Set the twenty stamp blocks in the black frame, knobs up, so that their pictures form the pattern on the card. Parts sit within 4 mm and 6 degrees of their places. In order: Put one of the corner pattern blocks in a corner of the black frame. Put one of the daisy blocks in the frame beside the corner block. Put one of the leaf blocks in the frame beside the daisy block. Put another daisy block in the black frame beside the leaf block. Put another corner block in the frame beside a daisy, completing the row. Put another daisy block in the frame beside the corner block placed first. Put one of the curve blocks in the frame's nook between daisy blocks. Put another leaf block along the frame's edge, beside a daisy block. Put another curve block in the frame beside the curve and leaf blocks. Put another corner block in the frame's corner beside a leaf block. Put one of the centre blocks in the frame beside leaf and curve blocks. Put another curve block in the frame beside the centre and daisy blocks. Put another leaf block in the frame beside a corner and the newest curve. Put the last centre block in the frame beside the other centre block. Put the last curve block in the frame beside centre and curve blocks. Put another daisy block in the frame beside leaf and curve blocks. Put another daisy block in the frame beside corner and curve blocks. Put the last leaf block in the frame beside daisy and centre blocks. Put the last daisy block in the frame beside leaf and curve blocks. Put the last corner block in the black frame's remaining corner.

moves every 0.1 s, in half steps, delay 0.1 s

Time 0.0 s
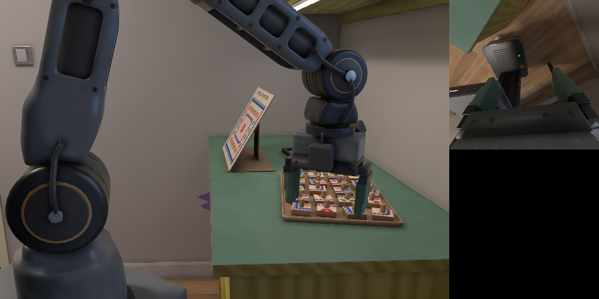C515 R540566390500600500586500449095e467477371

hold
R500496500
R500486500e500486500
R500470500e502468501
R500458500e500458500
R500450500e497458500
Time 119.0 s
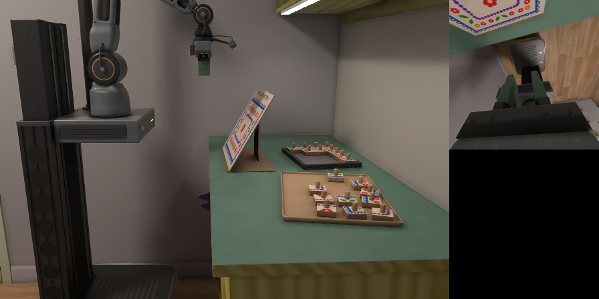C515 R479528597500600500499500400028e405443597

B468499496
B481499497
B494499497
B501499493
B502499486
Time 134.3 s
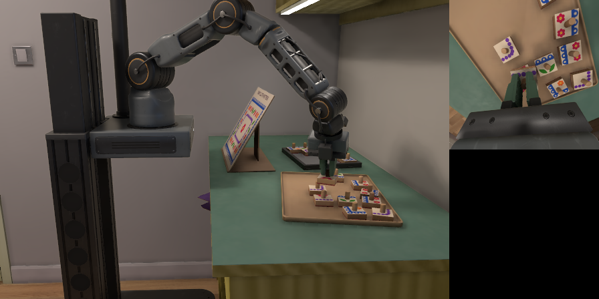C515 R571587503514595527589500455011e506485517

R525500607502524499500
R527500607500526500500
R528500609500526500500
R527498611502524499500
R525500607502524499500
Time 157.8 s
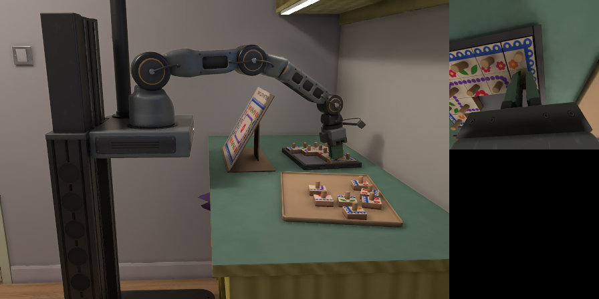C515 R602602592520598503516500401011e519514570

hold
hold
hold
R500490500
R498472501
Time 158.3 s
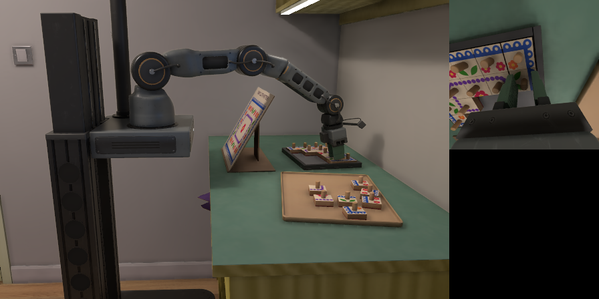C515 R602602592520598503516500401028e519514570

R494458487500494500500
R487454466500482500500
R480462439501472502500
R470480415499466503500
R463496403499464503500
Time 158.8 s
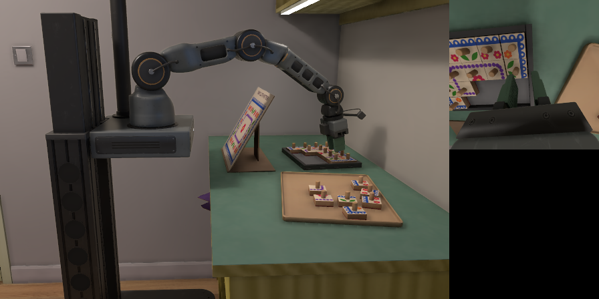C515 R599593585519598506528500404028e518501566

R462500399499462504500
R463500401497462505500
R464500400497462503500
R464500400498462501500
R462502399499464503500
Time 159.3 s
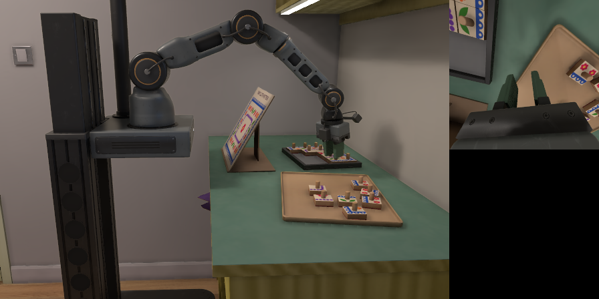C515 R589592557514599510559500419028e516490551

R462500399497464503500
R464500400497462503500
R464500398496462501500
R463502401496462501500
R462500399496462501500
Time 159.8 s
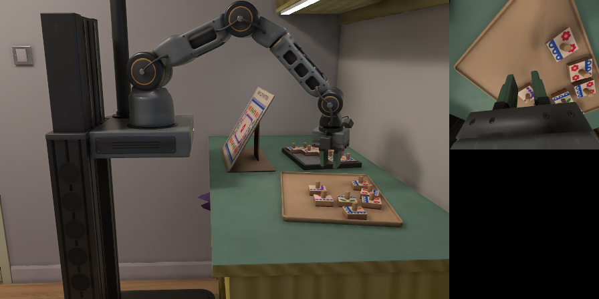C515 R579592529508599512583500445028e513486536

R464500398496462501500
R466504404496462501500
R470510415496462501500
R477514438496468501500
R485518461496476501500
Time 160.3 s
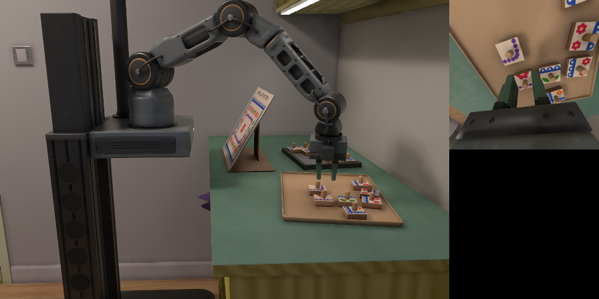C515 R569593503503599512598500478028e509487522

R491518480498484501500
R497512491
R501506497
hold
hold
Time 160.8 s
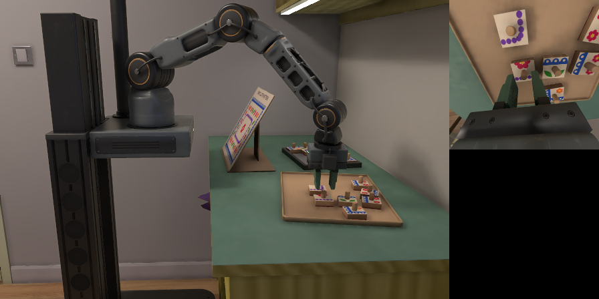C515 R567597497501599511600500491028e509490519

hold
R500508500
R500518500
R500524500
R500524500
R500518500
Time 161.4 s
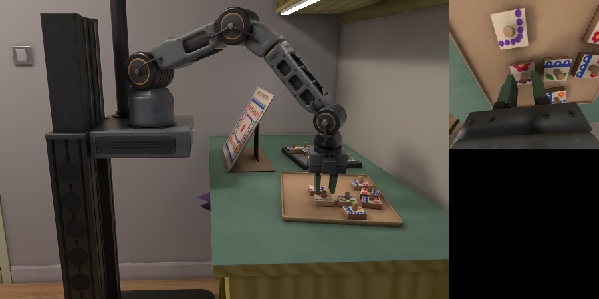C515 R567600497501599511600500491028e510492518

R500512500
hold
hold
R500500500
hold
R500500500500500500472
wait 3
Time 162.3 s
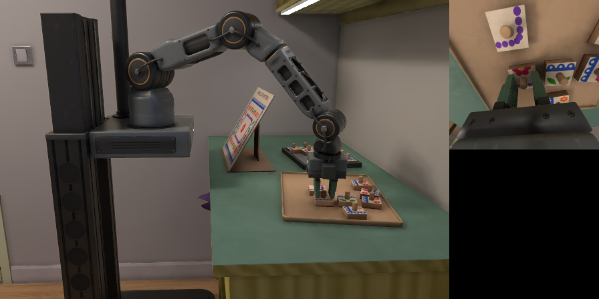C515 R567603497501599510600500491028e511494518

hold
hold
hold
hold
R500498500
R500482500
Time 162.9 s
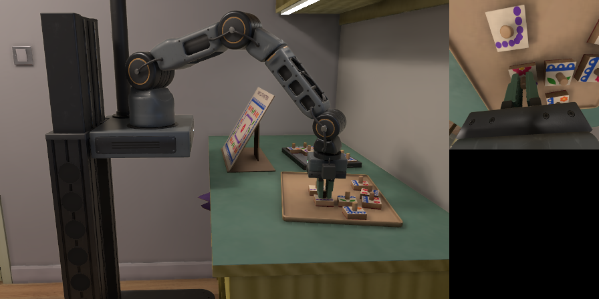C515 R567603497501599510600500491011e511494518

R501462502500502500500
R501442508500510500500
R503434520500518500500
R508450554500524500500
R514476586501528502500
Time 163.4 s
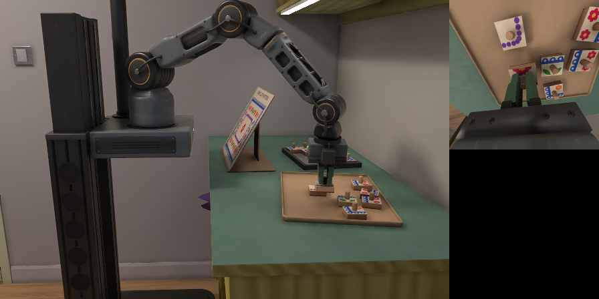C515 R567592499502599510599499484011e508486521

R517492602501530502500
R516498604500532500500
R515500602500532500500
R518498604502530499500
R518500604502530499500
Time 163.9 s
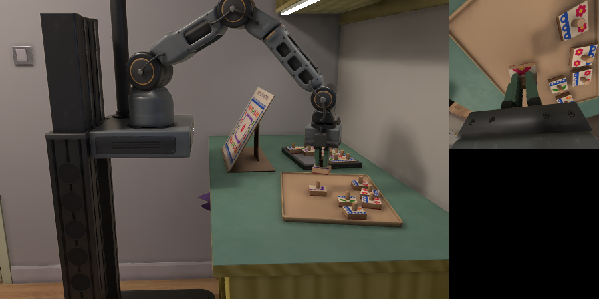C515 R571588526504600509590500456011e509480535

R516500604500530500500
R515500602500532500500
R516500604500532500500
R515500602502530499500
R516500604502530499500
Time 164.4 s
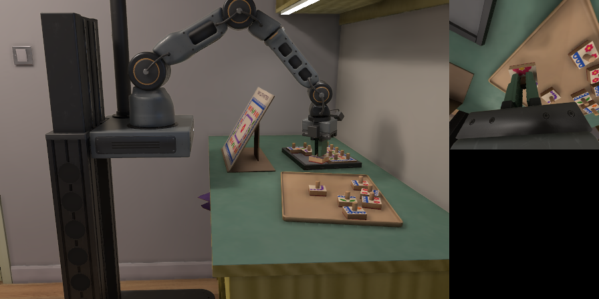C515 R576588554507600507573500432011e511480550

R515498602500532500500
R515498602500532500500
R515500602502530499500
R517500600502530499500
R517500602500532500500
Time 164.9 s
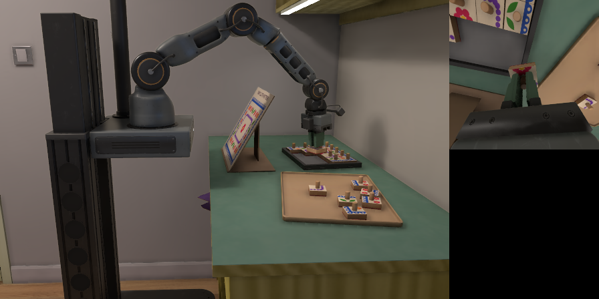C515 R580588583509599505551500414011e512485565

R515500601500532500500
R514502592500532500500
R511506577502530499500
R510512554502524499500
R505514534500516500500
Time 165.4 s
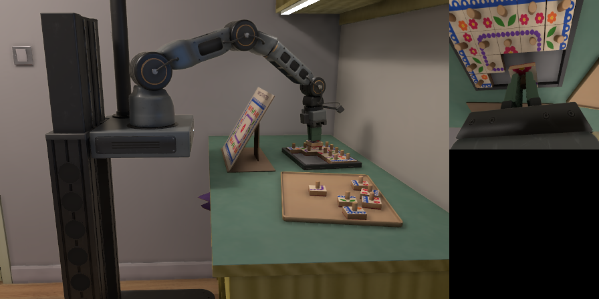C515 R584589608510600502523500403011e512496578

R503512516500508500500
R501506504
R500502500
hold
hold
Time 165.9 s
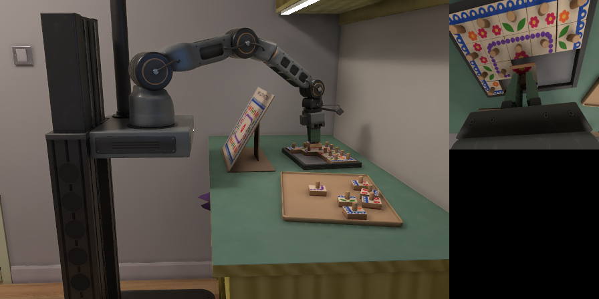C515 R585592613510600501516500401011e513501581

hold
hold
R500514500
R498528501
R498534501
R500532500
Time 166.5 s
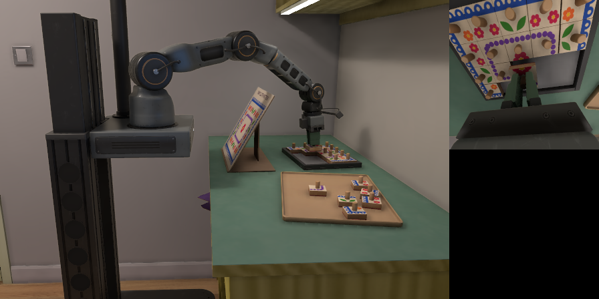C515 R585596613510600501516500401011e513503581

R502528499
R500524500
R501514504
R502508506
R501504504
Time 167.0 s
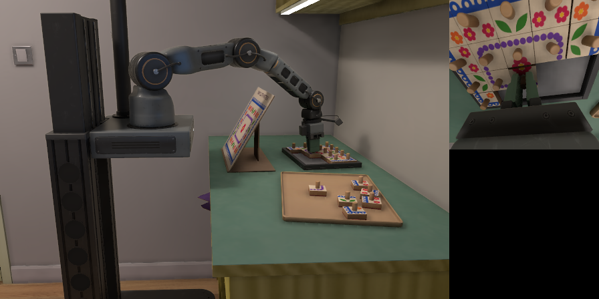C515 R585602614510600501516500401011e514509582

R501504502
R500504500
hold
hold
R500500500500500500500
hold
R500500500500500500517
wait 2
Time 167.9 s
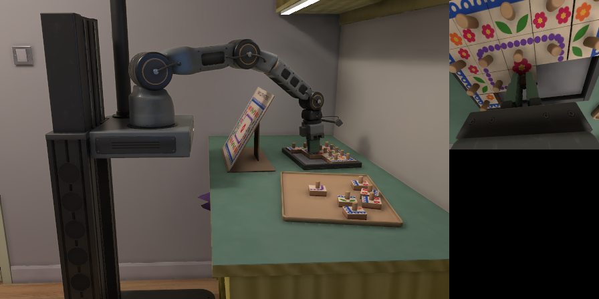C515 R585603614510599501516500401011e514510582

hold
hold
hold
R500500500
hold
R499490498
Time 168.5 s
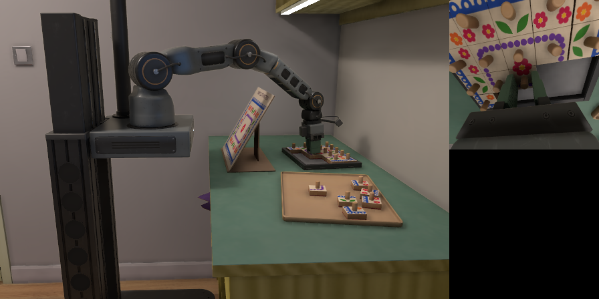C515 R585603614510599501516500401028e514510582

R499474498
R498458488500494500500
R493454466501484502500
R490462438499474503500
R485482412499468503500
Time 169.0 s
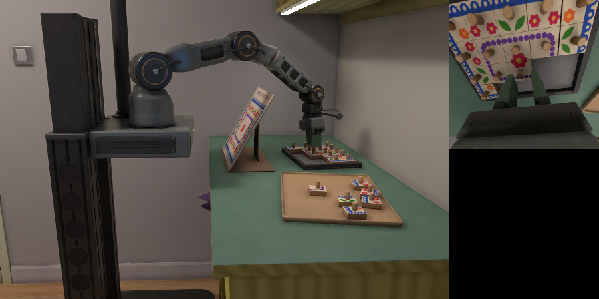C515 R585595610510600502521500402028e513501580

R481496399499464503500
R480500397499464503500
R480500397499464503500
R480500397497464503500
R480500397497464503500
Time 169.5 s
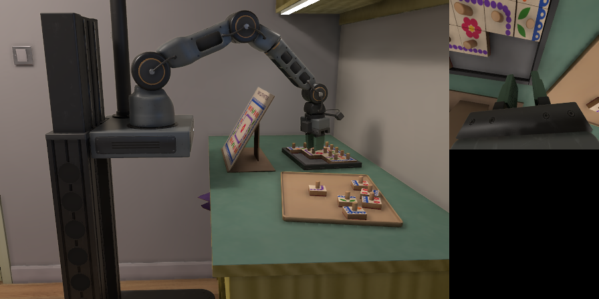C515 R580593584507600504552500414028e513488566

R481500394497462503500
R481500393497462503500
R482500394497464503500
R480500397497464503500
R482500396498462501500
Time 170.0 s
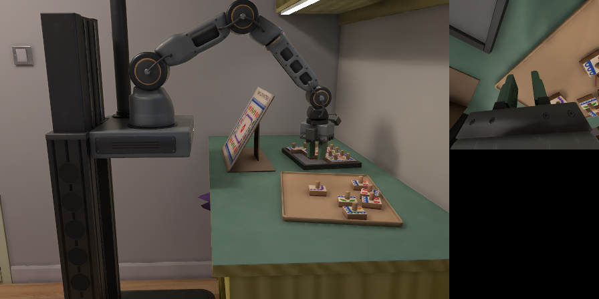C515 R574593555503600503578500437028e512483551

R482500394498462501500
R481500393496464501500
R482504403496464501500
R484510415496462501500
R487516437496468501500
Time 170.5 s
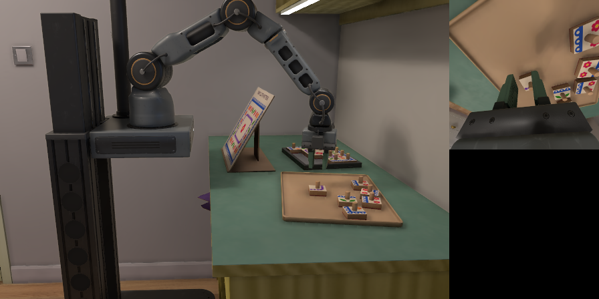C515 R569593527501600502595500468028e511482537

R492520458496476501500
R497516478498486501500
R499512492498494501500
hold
hold
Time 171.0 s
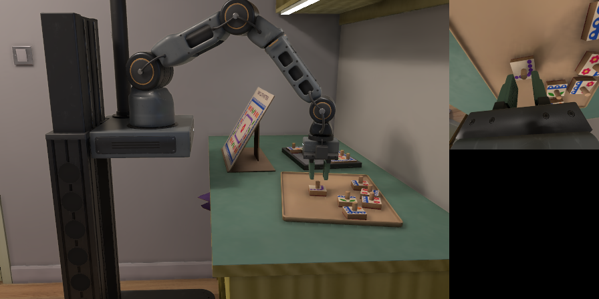C515 R567597516500600500599500487028e511485531

hold
R500510500
R500520500
R500524500
R500524500
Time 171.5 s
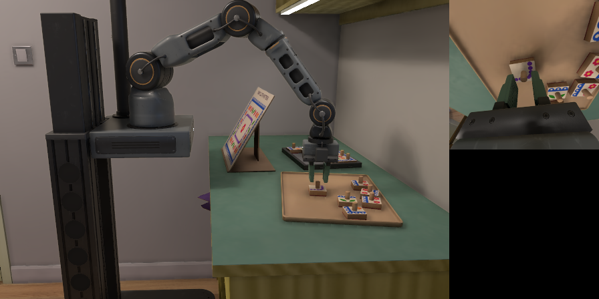C515 R567599516500600500599500487028e512487531

R500518500
R500512500
hold
hold
hold
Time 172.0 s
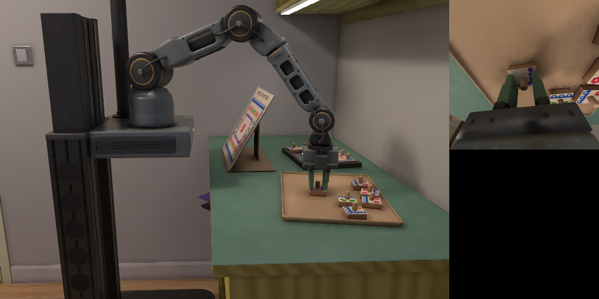C515 R567604516500600500599500487028e513490531

R500500500500500500472
hold
hold
hold
hold
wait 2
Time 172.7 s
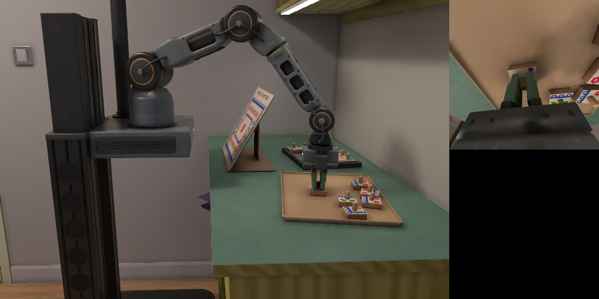C515 R567604516500600500599500487012e513490531

hold
R500490500
R500472500
R501450504500506500500
R503432514500514500500
